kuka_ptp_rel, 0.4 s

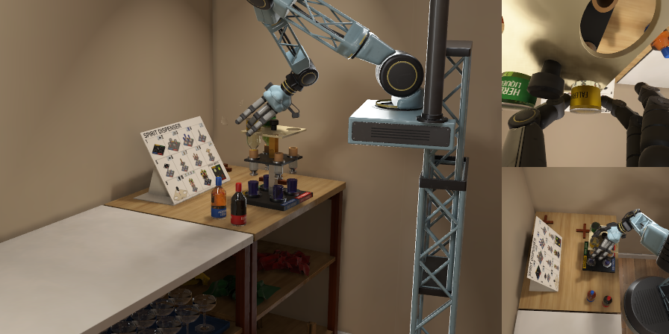R joints -14 56 -62 133 -54 -67 -37, 615 -296 307, 69 -6 -72, 10 99 2, 50, tips 0 -37 176, 30 95 176, 0 36 178, -30 95 176. Torso joints 708. Base. Camera -183 2366 827, 28 -93 -24, -96 -29 1

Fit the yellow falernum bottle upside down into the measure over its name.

PTP_REL {A1 -0.49, A2 -1.35, A3 -1.04, A4 0.22, A5 -1.45, A6 0.54, A7 0.57}
GRIP(56.9)
SET_thumb({thumb_x 0.0, thumb_y -6.2, thumb_z 0.3})
SET_index({index_x 0.0, index_y 2.1, index_z -1.1})
SET_middle({middle_x 0.0, middle_y 6.6, middle_z -0.7})
SET_ring({ring_x 0.0, ring_y 1.7, ring_z -0.9})
